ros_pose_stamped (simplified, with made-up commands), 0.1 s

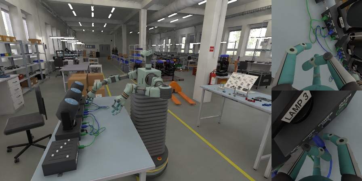R 696 -204 897, 52 -17 -84, -84 -28 -46, 39, tips 0 29 102, 23 15 148, -23 14 146. L 473 383 1019, 65 0 -76, 76 0 65, 36, tips 0 -28 102, 22 -12 147, -21 -13 147. Base. Camera 584 1410 1505, -27 -92 -29, -96 28 1
right_pose: {position: {x: 0.6955, y: -0.2039, z: 0.8971}, orientation: {x: -0.756, y: 0.590, z: -0.266, w: 0.098}}
right_gripper: {position: 0.0389}
right_thumb: {thumb_x: 0.0000, thumb_y: 0.0286, thumb_z: 0.1023}
right_index: {index_x: 0.0228, index_y: 0.0147, index_z: 0.1483}
right_middle: {middle_x: -0.0225, middle_y: 0.0141, middle_z: 0.1464}
left_pose: {position: {x: 0.4730, y: 0.3830, z: 1.0189}, orientation: {x: 0.664, y: 0.664, z: 0.243, w: 0.243}}
left_gripper: {position: 0.0358}
left_thumb: {thumb_x: 0.0000, thumb_y: -0.0281, thumb_z: 0.1022}
left_index: {index_x: 0.0216, index_y: -0.0123, index_z: 0.1470}
left_middle: {middle_x: -0.0213, middle_y: -0.0125, middle_z: 0.1467}
base: {forward: 0.0000, left: 0.0000, turn_left: 0.000}

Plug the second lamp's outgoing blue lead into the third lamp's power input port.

right_pose: {position: {x: 0.6923, y: -0.2045, z: 0.8958}, orientation: {x: -0.746, y: 0.600, z: -0.264, w: 0.116}}
right_gripper: {position: 0.0327}
right_thumb: {thumb_x: 0.0000, thumb_y: 0.0284, thumb_z: 0.1015}
right_index: {index_x: 0.0230, index_y: 0.0147, index_z: 0.1483}
right_middle: {middle_x: -0.0155, middle_y: 0.0061, middle_z: 0.1484}
left_pose: {position: {x: 0.4731, y: 0.3828, z: 1.0189}, orientation: {x: 0.665, y: 0.664, z: 0.244, w: 0.242}}
left_gripper: {position: 0.0359}
left_thumb: {thumb_x: 0.0000, thumb_y: -0.0288, thumb_z: 0.1018}
left_index: {index_x: 0.0214, index_y: -0.0126, index_z: 0.1470}
left_middle: {middle_x: -0.0215, middle_y: -0.0133, middle_z: 0.1469}
base: {forward: 0.0001, left: -0.0001, turn_left: 0.000}
